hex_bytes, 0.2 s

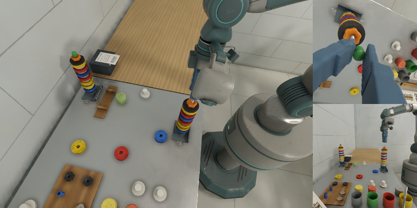R 138 409 311, -3 98 -20, -11 -20 -97, 16. Camera 714, 3 83 55, 100 -4 0

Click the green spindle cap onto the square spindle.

8257BC8257FA8137E5FF3
